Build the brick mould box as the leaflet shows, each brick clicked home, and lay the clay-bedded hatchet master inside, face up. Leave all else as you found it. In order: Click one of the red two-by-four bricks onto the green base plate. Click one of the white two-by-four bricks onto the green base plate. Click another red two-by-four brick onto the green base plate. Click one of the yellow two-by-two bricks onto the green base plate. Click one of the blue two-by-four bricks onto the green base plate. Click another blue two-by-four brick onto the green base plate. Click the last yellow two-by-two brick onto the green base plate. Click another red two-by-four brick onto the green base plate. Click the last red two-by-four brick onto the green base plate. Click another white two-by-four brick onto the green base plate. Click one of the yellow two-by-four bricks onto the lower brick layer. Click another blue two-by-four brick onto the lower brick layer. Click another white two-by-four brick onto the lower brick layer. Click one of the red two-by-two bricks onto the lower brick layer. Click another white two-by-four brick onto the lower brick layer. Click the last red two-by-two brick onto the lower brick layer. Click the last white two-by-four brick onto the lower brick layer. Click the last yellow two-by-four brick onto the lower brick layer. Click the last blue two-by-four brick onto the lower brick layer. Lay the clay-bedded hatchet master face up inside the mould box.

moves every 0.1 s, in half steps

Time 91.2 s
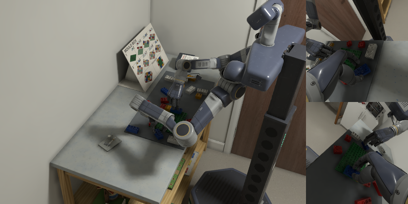C538 R543805631500600500462500408011t515533625i524558626m506560626r490540566l479539559e617768690 L517807582501600500411501455039t515481624i524427625m506427625r490459566l479461560e544755520

Rt500505500i500493500m500494500
Rt500505500m500494500
R503500501t500505500m500495500
R503504501t500505500i499498499
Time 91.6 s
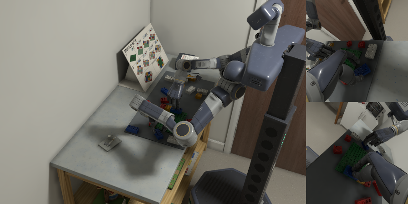C538 R543805630500600500462500408000t515539625i524551626m506552626r490540566l479539559e617768690 L517807582501600500411501455039t515481624i524427625m506427625r490459566l479461560e544755520

R503510501t500504499i499498499m500497499
R503518501t501511496i498495498m499494497r500501499l500500499
R503528501500500500500t503521490i497490495m499490494r500500497l500500497
R504534502t504530485i496486493m499487492
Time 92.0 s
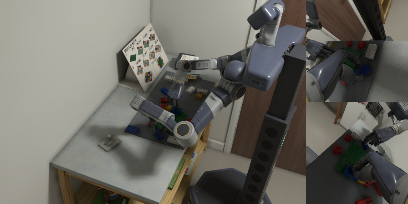C538 R543806630499600499462499408000t514542624i523549625m506549625r490540564l479539558e617769690 L518807582501600500411500455039t515481624i524427625m506427625r490459566l479461560e544754520

R504536502r500500497l501500497
R503534505t505526487i497490495m499488493r500500497l501501498
Rr500500497l501501498
Rr500500497l500500498
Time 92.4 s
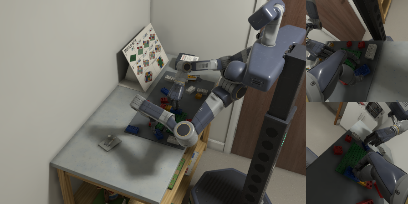C538 R543807629499600499462498408000t512542623i520545623m505548623r491540561l479540555e617770689 L518807582501600500411500455039t515481624i524427625m506427625r490459566l479461560e544754520

Rt506527487r500500497l500500498
R502526506l500500498 L498500501
R502510503r499501498l500501498e498496504 L497506502501502502500
R503492501m500490495 L493512504
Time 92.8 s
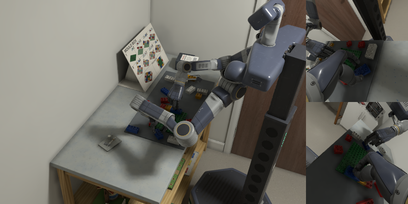C538 R543807630499600500462499407000t512542623i520546623m505548623r490540558l479540552e617769690 L517808582500600500410500456039t515481624i524427625m506427625r490459566l479461560e544755520

R504482499499508498500t505515493i501497498m500498498r500500501l500500501 L495518503
R507476503500514500500t504495500i503512502m501513501r500500504l501499505 L503520501t500495500i499505500m500503501
R518474512500522500500t503480502i503525503m501521502r500500508l500499504 L507514500m500504501
R524478522500528500500t502477502i502519501m501517501 L504508499t500495500i500505500m500505500
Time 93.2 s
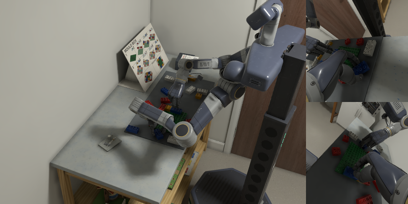C538 R544803631500600500453500412008t515537623i523559626m505560625r490540562l479540556e619769692 L516812583500600500410500456032t515477624i523430625m506429626r490459566l479461560e544756521

R529486529500532500500t500482501i501514499m501513500l500500502 Lt500495500i500505500m500506500
R529492533500534500500t500492500r500500502 Lt499500500i500501500m500506500
R529494533500536500500i500504500l500500502 Lt500494499i500503499m500503499
R531496532500536500500l500500502e550520500 L502496499t501482495i499508497m500507496r500500498l500500498
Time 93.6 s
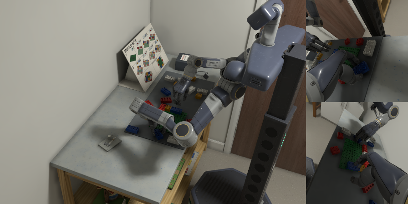C538 R551801639500600499429499430039t515520624i524574625m506573625r490540566l478540558e634776693 L516812583500600500410500456028t515476625i524433625m506433626r490459566l479461560e544756521

R531498532500534500500 L502480499t503472490i498513496m499512494r500500497
R529500533502534499500 L503462501498498501500t503470489i498514496m499513494l501500497
R531500532502534499500 L504450502498490501500i498515496m499514495r500500497e497482488
R531500532500534500500 L503450505500480500500r500500497l501499497e502484484
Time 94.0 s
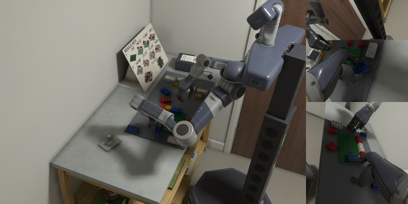C538 R556801645500600500414500448039t515520625i524574625m506573625r490540566l478540559e642780690 L516805583500600500412499453026t515473624i523433625m506433625r490460562l479461557e544754520

R531500532500534500500 L505460511500472500500r500500497
R531500532500534500500 L506472520500466500500r500500497l500500498
R529500533502534499500 L508484526500464500500l500500498
R529500533502536499500 L509492532500464500500r500499497l500500498
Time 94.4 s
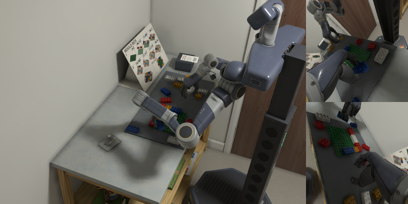C538 R563801652500600500404500473039t515520625i524574625m506573625r490540566l478540559e653785683 L517799587500600499426499433026t515473624i523433625m506432625r491460559l479460554e546755517

R531500532500536500500e538516463 L509496532502462499500
R532500534500534500500 L511500531503462501500l500499498
R532500534502534499500 L510504529501464502500e518516495
R531500532502534499500 L509510528500468500500t502472490r499499499e517514496
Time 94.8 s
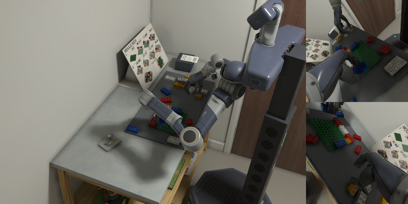C538 R569801660500600500400500500039t515520625i524574625m506573625r490540566l478540559e661789674 L519799594500600500448500415026t515473624i523433625m506432625r491459557l479459552e551759516

R531500532500534500500 L506514520500474500500
R531504532500534500500 L504516509500480500500
R530508531500534500500 L504514502
R526512528500532500500 L504512502501498502500
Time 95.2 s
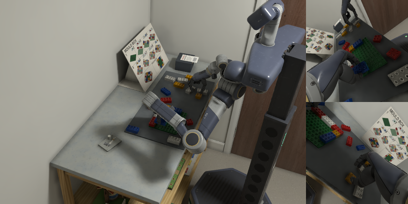C538 R576801667499600500404499527039t515520625i524574625m506573625r490540566l478540559e669789669 L520802597501600500461500408026t515473624i523433625m506432625r490458556l478459551e554762516

R519516521500526500500 L503508501
R512518511500518500500 L502504499
R508516504
R503514501501502497500
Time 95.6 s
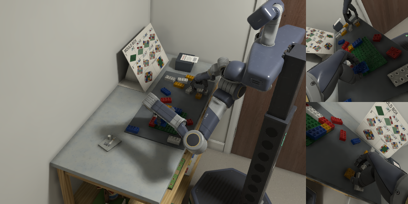C538 R578805670499600500408499540039t515520625i524574625m506573625r490540566l478540559e673787672 L520804597500600500462500408026t515473624i523433625m506432625r490458556l478459551e555763516

R502510499
R502506499500500500500
R503504501
hold
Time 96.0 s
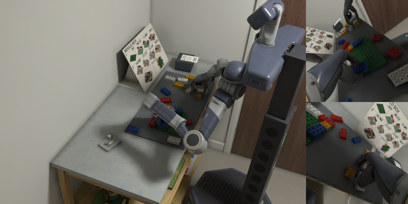C538 R578807670500600500409500541039t515520625i524574625m506573625r490540566l478540559e673787672 L520804597500600500461500408026t515473624i523433625m506432625r490458556l478459551e555763516

hold
hold
L503504501499498498500
L506508501501498497500
L506514501
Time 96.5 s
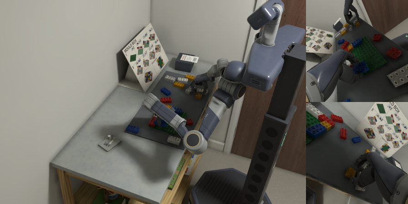C538 R578807670500600500409500541039t515520625i524574625m506573625r490540566l478540559e673787672 L520805597501600500462501407026t515473624i523433625m506432625r490458556l478459551e555763516

L502518499
L498518501
L498516501
L500510500
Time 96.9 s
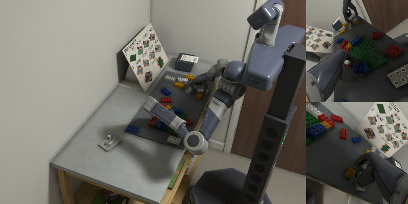C538 R578807670500600500409500541039t515520625i524574625m506573625r490540566l478540559e673787672 L520809597501600500462501407026t515473624i523433625m506432625r490458556l478459551e556765517

L501506502
L503502505
L504500507
L501500497
